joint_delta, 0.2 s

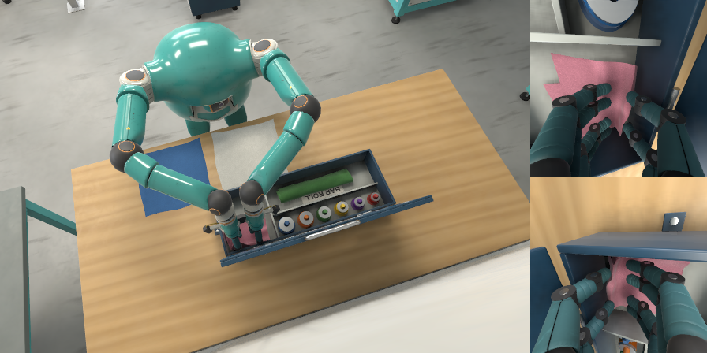R joints 133 41 -98 71 -80 68 56, 665 -34 50, 28 6 -96, -96 -3 -29, 21, tips 0 -20 145, 12 18 146, -12 18 146. L joints 135 41 -100 71 -78 67 58, 663 33 51, 28 -6 -96, 96 1 28, 20, tips 0 19 145, 12 -18 146, -12 -18 146. Torso joints 342. Base. Camera 932 10 1180, -38 9 -92, 27 96 -2

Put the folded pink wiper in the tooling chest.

R495490504469510508478510t500490502i500500500m500500500 L497496501491501500494501t500501500i500500500m500500500 B500500500
